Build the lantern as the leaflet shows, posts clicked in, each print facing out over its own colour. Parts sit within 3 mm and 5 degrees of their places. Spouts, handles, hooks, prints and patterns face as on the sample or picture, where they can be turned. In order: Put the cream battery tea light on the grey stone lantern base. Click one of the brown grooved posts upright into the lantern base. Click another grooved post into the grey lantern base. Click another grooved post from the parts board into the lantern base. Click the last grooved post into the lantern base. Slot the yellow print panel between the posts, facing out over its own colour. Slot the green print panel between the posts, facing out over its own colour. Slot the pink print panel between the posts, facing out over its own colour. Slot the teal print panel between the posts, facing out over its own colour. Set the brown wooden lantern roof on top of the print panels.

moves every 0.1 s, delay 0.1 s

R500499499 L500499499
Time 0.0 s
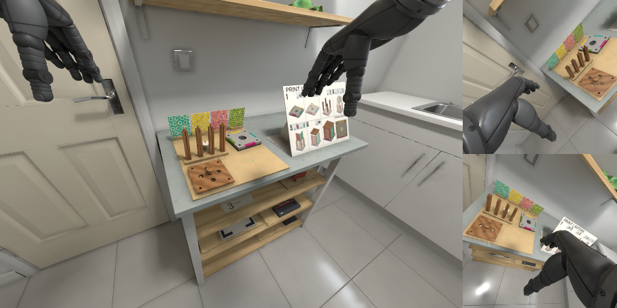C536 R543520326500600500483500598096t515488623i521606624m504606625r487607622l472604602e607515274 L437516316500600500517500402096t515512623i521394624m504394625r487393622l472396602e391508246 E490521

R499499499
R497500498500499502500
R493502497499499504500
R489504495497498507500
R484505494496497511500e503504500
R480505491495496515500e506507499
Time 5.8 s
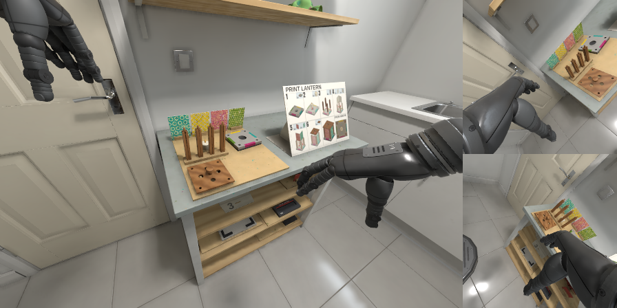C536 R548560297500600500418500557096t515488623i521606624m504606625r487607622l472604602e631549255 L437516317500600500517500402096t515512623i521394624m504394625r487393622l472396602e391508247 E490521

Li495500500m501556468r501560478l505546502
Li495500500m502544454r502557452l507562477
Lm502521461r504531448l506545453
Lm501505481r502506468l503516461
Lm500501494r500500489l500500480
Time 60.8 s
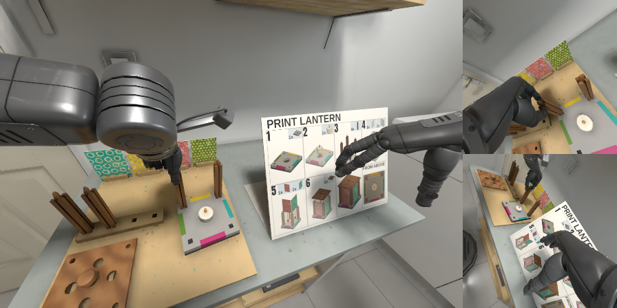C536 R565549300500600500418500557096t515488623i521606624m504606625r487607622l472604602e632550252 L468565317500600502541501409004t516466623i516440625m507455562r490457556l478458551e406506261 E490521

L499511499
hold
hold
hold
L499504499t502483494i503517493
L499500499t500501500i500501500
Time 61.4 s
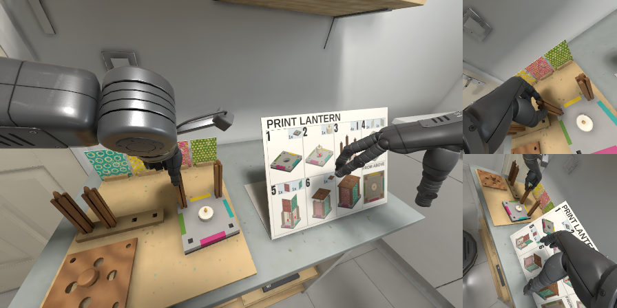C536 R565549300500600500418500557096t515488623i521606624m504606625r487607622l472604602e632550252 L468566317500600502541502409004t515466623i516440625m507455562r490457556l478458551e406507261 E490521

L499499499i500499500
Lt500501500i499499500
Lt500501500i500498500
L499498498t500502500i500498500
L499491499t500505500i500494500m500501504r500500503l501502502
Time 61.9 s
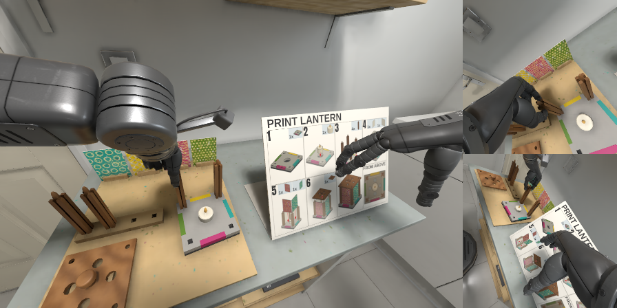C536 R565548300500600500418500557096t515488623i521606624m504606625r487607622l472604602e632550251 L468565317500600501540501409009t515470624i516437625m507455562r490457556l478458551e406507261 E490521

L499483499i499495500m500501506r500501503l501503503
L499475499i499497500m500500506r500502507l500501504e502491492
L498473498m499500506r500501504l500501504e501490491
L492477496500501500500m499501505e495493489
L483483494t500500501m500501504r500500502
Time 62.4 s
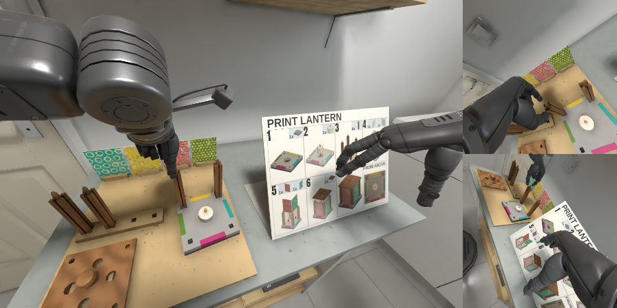C536 R565548300500600500418500557096t515488623i521606624m504606625r487607622l472604602e632550251 L467556316500600501540501409015t515474624i515432625m506456571r490459562l478461556e406504258 E490521

L468492489500503500500m500500502l501500502
L455496485500504500500m500500502r500500502
L446499481500504500500r500500502l501500502
L443500480500504500500r500500502e453522462
L445501481500505500500l500500501e456529464
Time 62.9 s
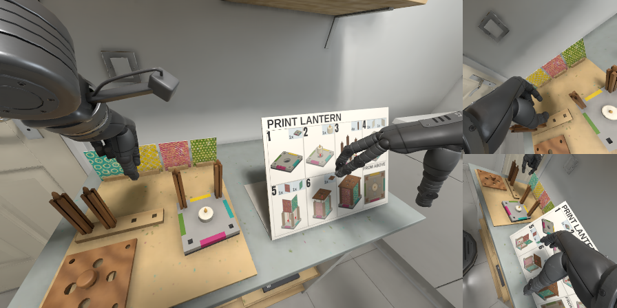C536 R565549300500600500418500557096t515488623i521606624m504606625r487607622l472604602e632550251 L452553311500600501536501407015t515474625i515432625m506457574r490459564l479461558e391508248 E490521

L447502482499505500500e459536467
L457506485499503500500
L468509489499502500500
L483512493
L493515496
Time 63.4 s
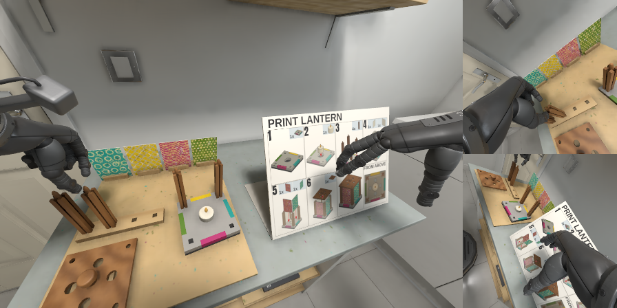C536 R566548300500600500418500557096t515488623i521606624m504606625r487607622l472604602e633550251 L428556304501600500530500405015t515474625i515432625m506457574r490459566l479461559e374522233 E490521

L499511499
hold
hold
hold
L500506498
L499512498501501501500t500496500i500502500
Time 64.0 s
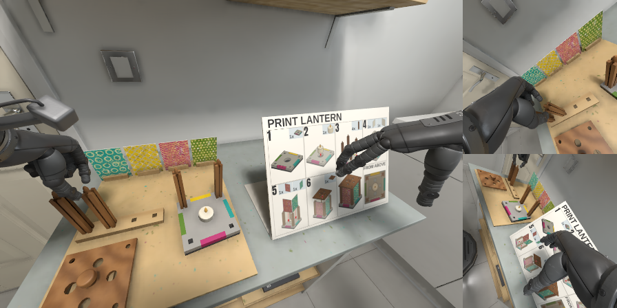C536 R566548300500600500418500557096t515488623i521606624m504606625r487607622l472604602e632550251 L428560304500600500530500405015t515474625i515432625m506457574r490459566l479461559e373525232 E490521

L499516499t500494500i500505500
L499514499t500494500
L500509499t500494500i500505500
Lt500495500i501505500
Lt500498499i500502499
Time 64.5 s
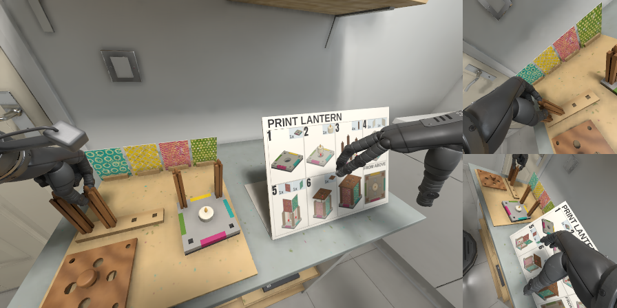C536 R566548300500600500418500557096t515488623i521606624m504606625r487607622l472604602e633550251 L427566303499600500529501404007t515468625i515436625m506457574r490459566l479461559e372527232 E490521

Lt501486495i502513495m500500498r500500499l500499499
Lt503474489i504525489m500500497r500500497l501500498
Lt504466483i506532484m500500497l501500497
Lt504467484m500500497r500500497l501499497
Lt504469485m500500497r500500497l501499497
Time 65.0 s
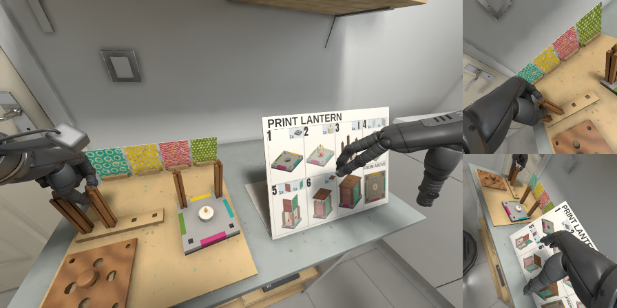C536 R566548300500600500418500557096t515488623i521606624m504606625r487607622l472604602e633550251 L428566303499600500529501404002t515465624i519438625m506457572r490459563l479461557e372528232 E490521

L499494499m500500497r500500497
L499489499t506469485m500500497r500500497l500500498
L499484499
L500483499m500500497r500499497l500500498e504490499
L500488499
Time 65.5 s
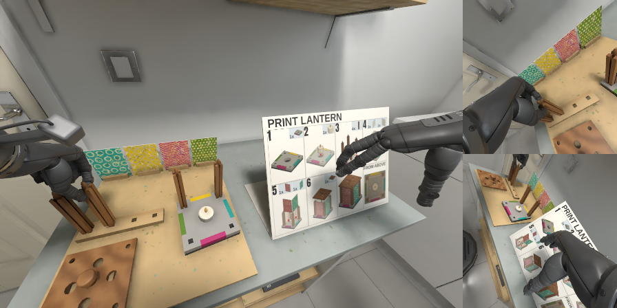C536 R566548300500600500418500557096t515488623i521606624m504606625r487607622l472604602e633550251 L427564303499600501529501404002t515465624i516438625m506456567r490459559l479460554e372527232 E490521

Lm500500497l500499498
Lm500499498r500499498
hold
hold
L508498499499499499500
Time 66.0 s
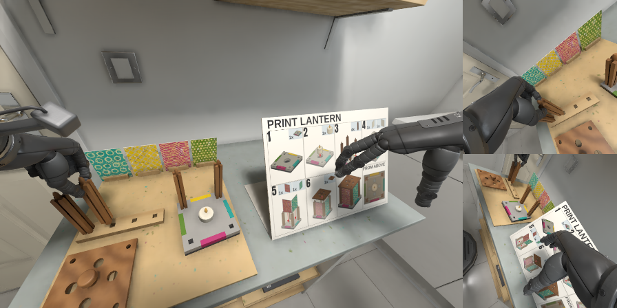C536 R566549300500600500418500557096t515488623i521606624m504606625r487607622l472604602e633550251 L427561304499600500529501404003t515465624i516438625m506456564r490458556l478459551e372525232 E490521

L518497500499499497500
L533496501498499495500
L544496502497498493500
L552495502497497492500e526478529
L556495502497497491500e530478530
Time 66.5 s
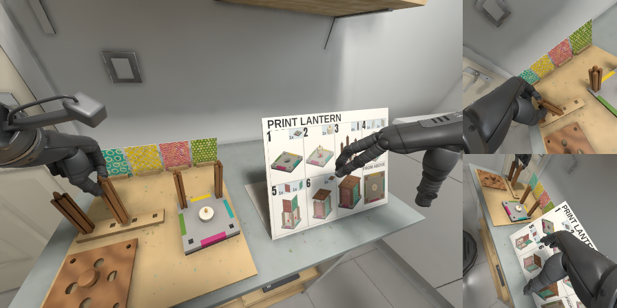C536 R566549300500600500418500557096t515488623i521606624m504606625r487607622l472604602e633550251 L439560304505600498531496405003t515465624i516438625m506456563r490458556l478459551e377521239 E490521

L557494502497498491500e531480529
L556494502496498491500e533483529
L556495503496497491500e535485529
L556496503497497491500e536488528
L555497503497497491500e535490526
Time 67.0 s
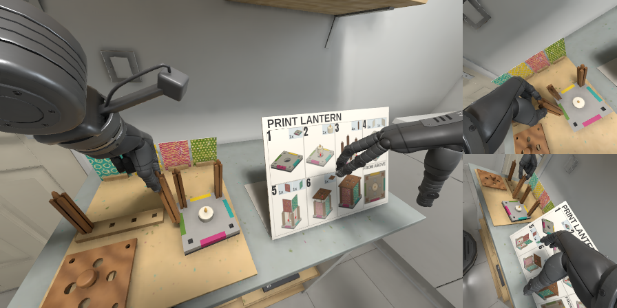C536 R566548300500600500418500557096t515488623i521606624m504606625r487607622l472604602e632550251 L464558305518598492533487407003t515465624i516438625m506456563r490458556l478459551e393511253 E490521

L551499502497498491500e534493523
L541502501498498493500t507469484m500499499r499499500l500499500
L529507501499499495500
L515512500499499497500
L506514500t504469485
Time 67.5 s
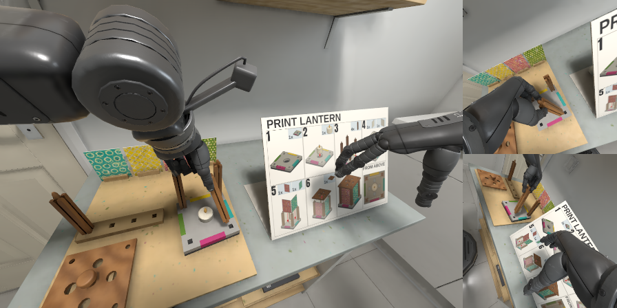C536 R565549300500600500418500557096t515488623i521606624m504606625r487607622l472604602e632550251 L489558307531594489535478409003t518465624i516438625m506455563r490457556l478458551e408508263 E490521

L500510499500500499500
Lt501469485
hold
hold
Lt500470486
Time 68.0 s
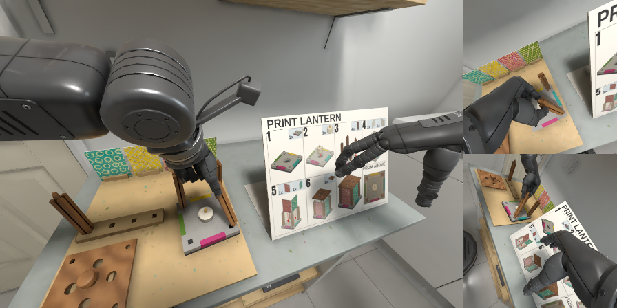C536 R565549300500600500418500557096t515488623i521606624m504606625r487607622l472604602e632550251 L491563307533594488535476409003t519464624i516438625m506455563r490457556l478458551e408510265 E490521

hold
L498499499
hold
hold
hold
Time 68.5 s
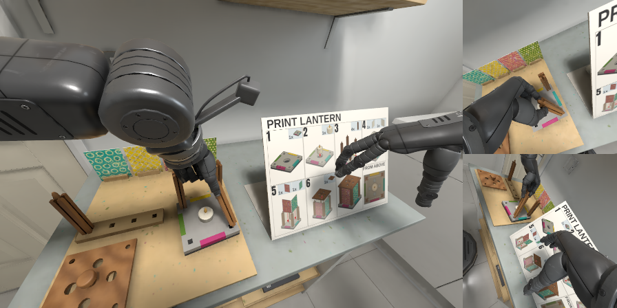C536 R565549300500600500418500557096t515488623i521606624m504606625r487607622l472604602e632550251 L491563307533594488535476409003t518465624i516439625m506455563r490457556l478458551e408510265 E490521

L499499499501501500500
L499498499502503500500
L499498499502504500500
L499498498502504500500t500469486i506532484
L499499498502504500500
L499499498502505500500
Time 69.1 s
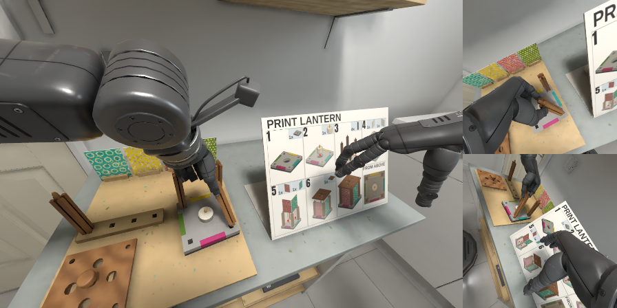C536 R565549300500600500418500557096t515488623i521606624m504606625r487607622l472604602e632550251 L491562307532594489531478408003t518465624i516439625m506455563r490457556l478458551e407510265 E490521

L499499499502505500500
L499499499502504499500
L499498498502504499500
L499498498502504500500
hold
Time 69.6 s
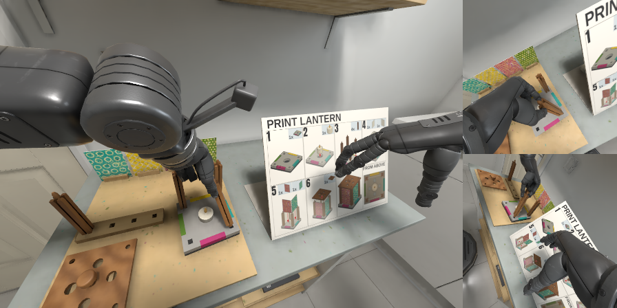C536 R565549300500600500418500557096t515488623i521606624m504606625r487607622l472604602e632550251 L491562307532594490524481405003t515465624i516439625m506455562r490457556l478458551e405511264 E490521

L499499499
hold
hold
L499499499498496499500
L500499499497491498500
L500499499496489498500e507493499
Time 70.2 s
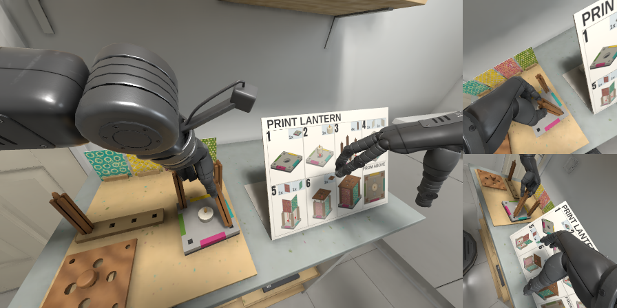C536 R565549300500600500418500557096t515488623i521606624m504606625r487607622l472604602e632550251 L491562307532594490523482404003t515465624i516439625m506455562r490457556l478458551e405512264 E490521

L500499499496489499500
L500499499497493499500
L500501499
L499502499
L498502499
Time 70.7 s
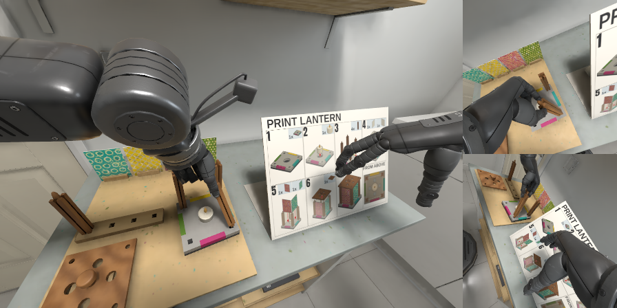C536 R565549300500600500418500557096t515488623i521606624m504606625r487607622l472604602e632550251 L491562307535593489535476410003t515465624i516439625m506455562r490457556l478458551e407509264 E490521

L496501500
L496501500
L496500500500500501500t505468485
L499500499501500503500
L507498496503500507500
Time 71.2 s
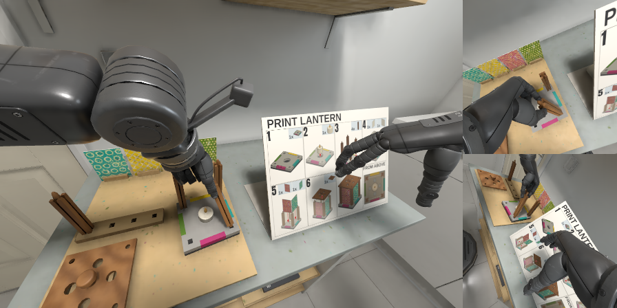C536 R565549300500600500418500557096t515488623i521606624m504606625r487607622l472604602e632550251 L490564307535593489536476410003t515465624i516439625m506455562r490457556l478458551e407510264 E490521

L515498492506500512500
L521498490507500516500
L521499490507500517500
L519499491506500515500
L515500492506500513500
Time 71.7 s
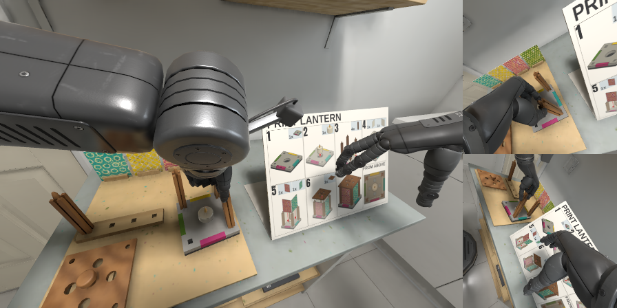C536 R566549300500600500418500557096t515488623i521606624m504606625r487607622l472604602e632550251 L496564305516599497539491408003t515465624i516439625m506455562r490457556l478458551e421503265 E490521

L508500495
L503499497
L499499499500500500500
hold
hold
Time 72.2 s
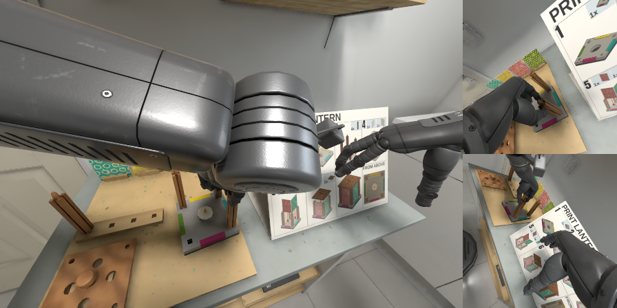C536 R565549300500600500418500557096t515488623i521606624m504606625r487607622l472604602e632550251 L500564303504600502539500408003t515465624i516439625m506455562r490457556l478458551e431499265 E490521

L500503498
L500507498
L499510499
L499512499
Le504501502
